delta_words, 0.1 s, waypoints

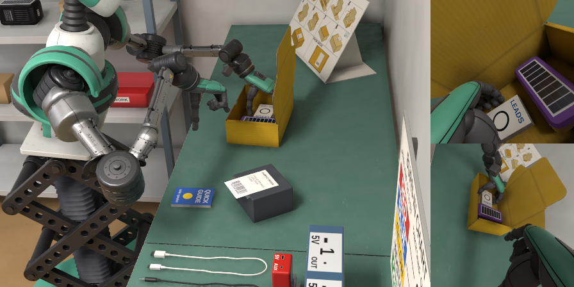R -76 819 1457, 10 99 -8, 72 -1 69, 71, tips 15 -12 123, 15 105 124, 6 43 74, -10 40 66, -21 39 60. L 79 964 1719, 0 100 -8, -95 2 32, 75, tips 15 1 124, 21 -89 125, 4 -89 125, -12 -90 121, -27 -90 108. Base. Camera 982, -4 53 85, 100 8 0

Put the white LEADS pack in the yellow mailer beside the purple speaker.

R right 1 away 1 open 1t500500501i500500501m500500500r500500500l500500500 L right 0 open 1t500500501i500500500m500500500r500500500l500498500 B500500500
